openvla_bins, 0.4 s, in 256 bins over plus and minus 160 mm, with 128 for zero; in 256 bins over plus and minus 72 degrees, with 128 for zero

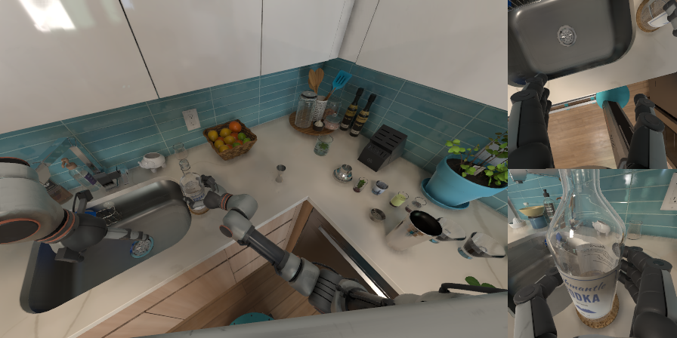R -234 83 687, -86 -21 46, 47 -64 61, 73, tips 0 -47 144, 23 41 146, 0 43 146, -23 42 147. L -371 193 454, -3 55 83, 98 -15 14, 126, tips 0 76 145, 23 -74 147, 0 -74 147, -23 -74 147. Base. Camera 675, 0 -69 -73

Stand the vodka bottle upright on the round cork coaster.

128 128 129 128 128 128 154 128 101 132 128 143 130 128 144 130 128 144 130 128 128 128 128 128 128 255 128 128 128 128 128 128 128 128 128 128 128 128 128 128 128
